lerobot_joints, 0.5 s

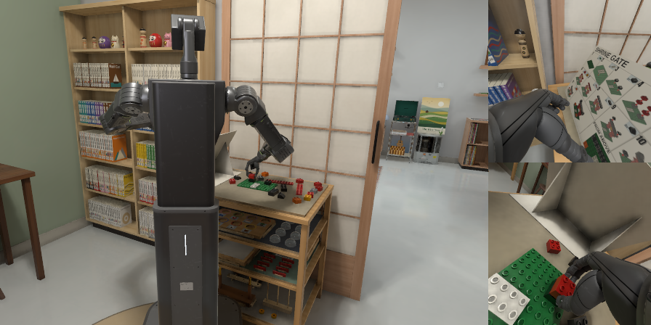R joints 24 37 -21 70 74 -67 -64, 528 -293 59, 0 0 -100, 50 87 0, 26, tips 13 19 104, 20 58 105, 5 58 105, -8 36 47, -18 35 43. L joints 58 37 -61 71 101 -58 6, 587 119 218, -38 -53 -76, -88 45 13, 81, tips 13 10 103, 18 -89 104, 3 -90 105, -11 -90 102, -24 -88 86. Torso joints 772. Base. Camera -1167 -127 578, 96 -7 -25, -6 -100 3
{"right_j1.pos": 24.4, "right_j2.pos": 36.6, "right_j3.pos": -21.3, "right_j4.pos": 70.0, "right_j5.pos": 74.2, "right_j6.pos": -66.7, "right_j7.pos": -64.1, "right_grip.pos": 32, "right_thumb_x.pos": 12.9, "right_thumb_y.pos": 19.0, "right_thumb_z.pos": 104.1, "right_index_x.pos": 19.9, "right_index_y.pos": 57.6, "right_index_z.pos": 105.5, "right_middle_x.pos": 4.9, "right_middle_y.pos": 58.0, "right_middle_z.pos": 104.8, "right_ring_x.pos": -8.1, "right_ring_y.pos": 35.7, "right_ring_z.pos": 47.2, "right_little_x.pos": -18.3, "right_little_y.pos": 34.7, "right_little_z.pos": 43.3, "left_j1.pos": 58.1, "left_j2.pos": 37.0, "left_j3.pos": -60.6, "left_j4.pos": 70.7, "left_j5.pos": 100.6, "left_j6.pos": -58.2, "left_j7.pos": 5.8, "left_grip.pos": 100, "left_thumb_x.pos": 12.6, "left_thumb_y.pos": 10.3, "left_thumb_z.pos": 103.3, "left_index_x.pos": 17.7, "left_index_y.pos": -89.0, "left_index_z.pos": 104.3, "left_middle_x.pos": 3.4, "left_middle_y.pos": -89.5, "left_middle_z.pos": 105.3, "left_ring_x.pos": -10.6, "left_ring_y.pos": -90.1, "left_ring_z.pos": 102.1, "left_little_x.pos": -23.7, "left_little_y.pos": -87.9, "left_little_z.pos": 85.8, "t1.pos": 772.3, "forward.pos": 0.0, "left.pos": 0.0, "turn_left.pos": 0.0}

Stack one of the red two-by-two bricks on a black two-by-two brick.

{"right_j1.pos": 24.1, "right_j2.pos": 36.3, "right_j3.pos": -21.2, "right_j4.pos": 69.5, "right_j5.pos": 74.5, "right_j6.pos": -66.3, "right_j7.pos": -64.6, "right_grip.pos": 14, "right_thumb_x.pos": 13.7, "right_thumb_y.pos": 41.1, "right_thumb_z.pos": 98.1, "right_index_x.pos": 18.5, "right_index_y.pos": 46.1, "right_index_z.pos": 102.3, "right_middle_x.pos": 5.2, "right_middle_y.pos": 48.8, "right_middle_z.pos": 101.8, "right_ring_x.pos": -8.2, "right_ring_y.pos": 35.9, "right_ring_z.pos": 47.1, "right_little_x.pos": -17.8, "right_little_y.pos": 33.9, "right_little_z.pos": 43.9, "left_j1.pos": 58.1, "left_j2.pos": 37.0, "left_j3.pos": -60.6, "left_j4.pos": 70.7, "left_j5.pos": 100.6, "left_j6.pos": -58.3, "left_j7.pos": 5.8, "left_grip.pos": 100, "left_thumb_x.pos": 12.6, "left_thumb_y.pos": 10.3, "left_thumb_z.pos": 103.3, "left_index_x.pos": 17.7, "left_index_y.pos": -89.0, "left_index_z.pos": 104.3, "left_middle_x.pos": 3.4, "left_middle_y.pos": -89.5, "left_middle_z.pos": 105.3, "left_ring_x.pos": -10.6, "left_ring_y.pos": -90.1, "left_ring_z.pos": 102.1, "left_little_x.pos": -23.7, "left_little_y.pos": -87.9, "left_little_z.pos": 85.8, "t1.pos": 772.1, "forward.pos": -0.1, "left.pos": -0.1, "turn_left.pos": 0.0}
